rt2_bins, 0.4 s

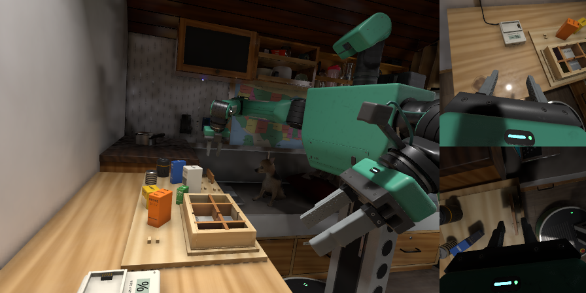R 399 -422 903, -6 -30 -95, -98 20 -1, 34. L 573 325 948, 57 -41 -71, -58 -82 1, 60. Camera 833 534 1096, -43 -89 -15, -90 42 10

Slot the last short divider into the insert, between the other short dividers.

0 130 135 129 81 139 127 175 128 128 128 128 128 128 116
